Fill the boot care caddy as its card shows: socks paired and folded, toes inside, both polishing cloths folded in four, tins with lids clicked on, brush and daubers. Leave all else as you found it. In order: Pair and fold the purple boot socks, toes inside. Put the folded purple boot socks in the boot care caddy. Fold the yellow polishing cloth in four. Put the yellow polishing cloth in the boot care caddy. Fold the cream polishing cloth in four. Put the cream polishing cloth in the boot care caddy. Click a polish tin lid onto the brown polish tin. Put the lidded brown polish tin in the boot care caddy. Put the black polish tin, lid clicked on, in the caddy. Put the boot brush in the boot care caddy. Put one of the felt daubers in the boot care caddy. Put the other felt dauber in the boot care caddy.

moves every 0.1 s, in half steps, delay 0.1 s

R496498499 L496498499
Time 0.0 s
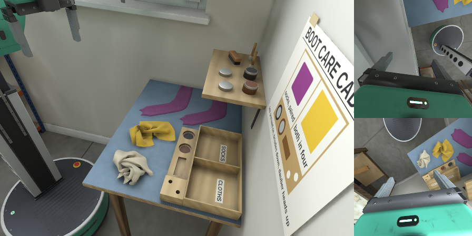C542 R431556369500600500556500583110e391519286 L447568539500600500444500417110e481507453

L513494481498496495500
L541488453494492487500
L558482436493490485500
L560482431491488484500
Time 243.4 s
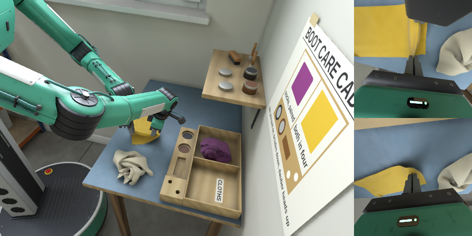C542 R486672413476597508488505401002e448581339 L462673413511599504489505401003e395616483

R510520485500494500500 L510520480500494500500
R508520484500494500500 L508520479500494500500
R508518484501494498500 L508518479500494500500
R506514485501494498500 L504512482
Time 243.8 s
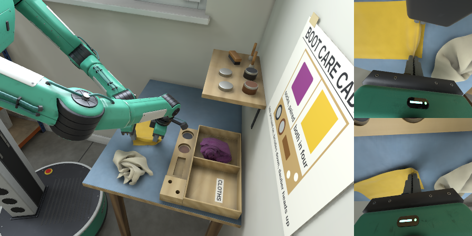C542 R488677410476597507492505400002e447583341 L464678408510599505494505400003e397616476

R502508488498496499500 L504506489501498498500
L500502494
R498500499 L498500499498498499500
hold
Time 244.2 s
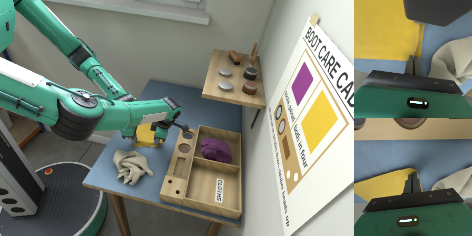C542 R489678408476597506495505400002e447584341 L465680406511599505495506400003e397616473

L497498501500500500500
hold
hold
R499502497 L498504499
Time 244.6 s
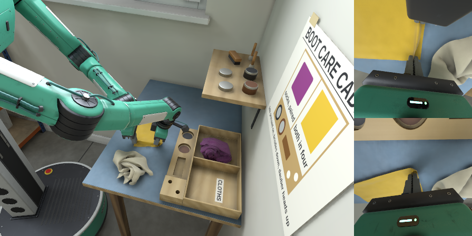C542 R489679408476597506495505400002e447584341 L465680406511599505496505400003e397616473

R498506495500500500512 L499508497500500500511
R496504492 L498504493
R498500489500500500512 L499498487500500500513
R500494487 L499494487
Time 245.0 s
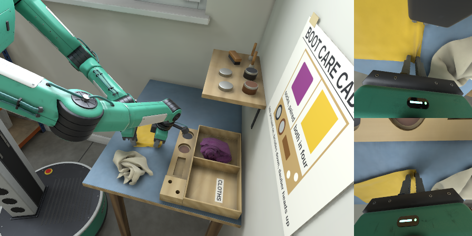C542 R489680407476597506495505400022e446585341 L465681405510599505496505400021e397616472

R499488491 L499490491
R500474496 L500476496
R498460499500498500505 L498460499500500500505
R499450502501498498500 L499450502499498497500
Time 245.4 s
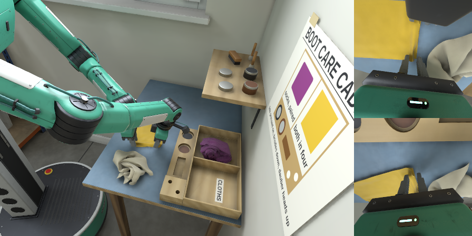C542 R490676405476597506495505400027e447583338 L465677403510599505496505400027e398616470

R498452506499498497500 L499452504
R497470503 L499470504
hold
hold
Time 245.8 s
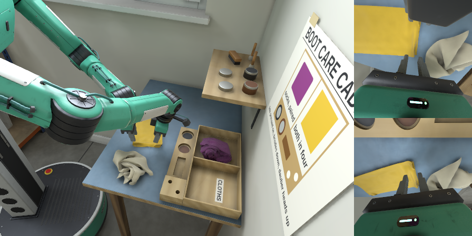C542 R489668405477597505496504400027e449579334 L465670404511599504497505400027e399615472

R497498501
hold
hold
R497496501
hold
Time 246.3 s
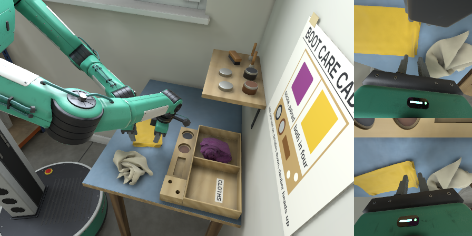C542 R489668405477597505496504400027e449579334 L465670404511599505497505400027e399615472

R497498501
hold
R497498501
hold
R497490514499498497503 L495490513498498499503e502496518
R497480537496496494500 L493478536495496496500
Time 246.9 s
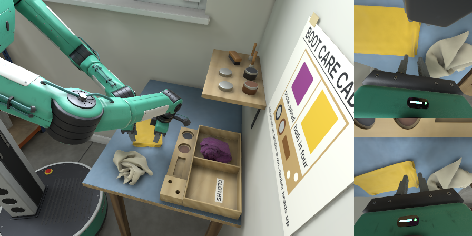C542 R489668406477597505496504400027e449579334 L465669404511599504497505400027e399615472

R493474559494494493503 L491470559494494493505
R492472574494492493500 L488472572494494493500
R494472574496492494503 L490474573496494494503
R492472567498492495500 L492474567497492497500
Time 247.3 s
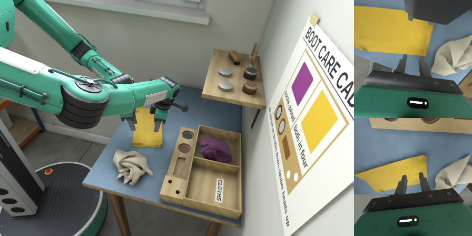C542 R488663419481598500502501400036e451576344 L463664417516599501501501400036e395616485

R492474561499492497503 L494472562499492497503
R495474560500492500500 L495472560500492500500
R496478552500494500503 L495476554500492500503
R494484538501496498500 L496482539500494500500
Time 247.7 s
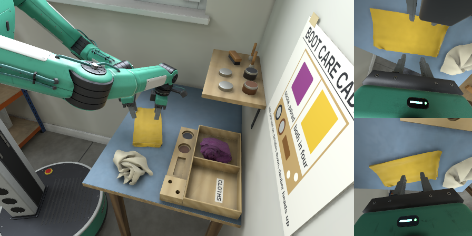C542 R487658431483598498507500400039e450574357 L463659429517599501507499400039e390615496

R495490524501496498500 L498488523
R497494507
hold
hold
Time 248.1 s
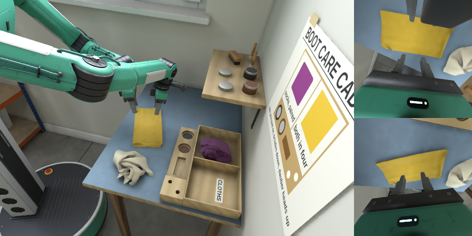C542 R487656438483599498510499400042e450573363 L462656435517599501509499400042e388614501

hold
hold
R497498497
L497498497
hold
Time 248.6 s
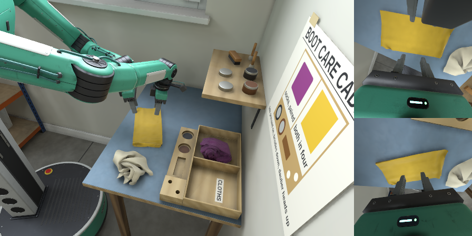C542 R487656437483599498510499400042e450573362 L462656435517599501509499400042e388614500

hold
hold
R499502497 L498504499
R499516497e497518507 L498516499e507512503
R496532499e497536507 L498532499e507530503
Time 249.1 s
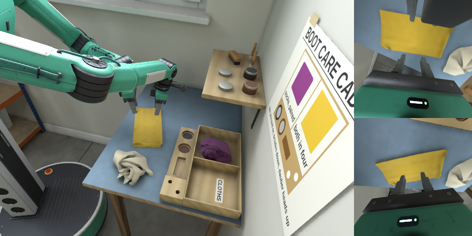C542 R487657437483599498510500400042e450573362 L462657435517599501509499400042e388615500

R498544499e497546507 L500544500e503542499
R499546497e497546509 L499548497e501542496
R497544497e497544509 L497544497e501540496
R497534497e498538506 L496534499e503538497
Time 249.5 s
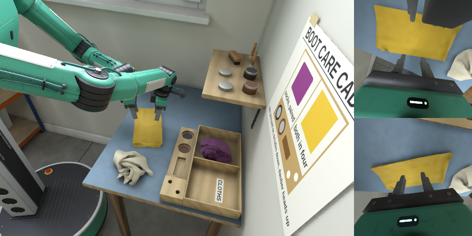C542 R487666437483599498510499400042e449582363 L462666435517599501509499400042e388623501

R498518499e501530503 L498520499e506532500
R499504497
hold
hold
